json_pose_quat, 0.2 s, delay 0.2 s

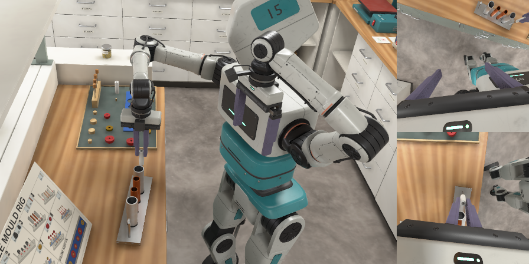R 407 -176 151, 0 0 -100, -86 50 0, 17. L 252 215 455, 0 0 -100, 0 -100 0, 128. Base. Camera 870 970 1169, -41 -69 -60, -88 47 7
{"right": {"position": [0.407, -0.176, 0.151], "rotation": [0.001, -0.498, 0.867, 0.000], "gripper": 0.017}, "left": {"position": [0.252, 0.215, 0.455], "rotation": [0.001, 1.000, 0.000, 0.000], "gripper": 0.128}, "base": [0.000, 0.000, 0.000]}

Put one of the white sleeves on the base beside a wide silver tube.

{"right": {"position": [0.407, -0.175, 0.143], "rotation": [0.000, -0.497, 0.868, 0.000], "gripper": 0.000}, "left": {"position": [0.252, 0.215, 0.454]}}
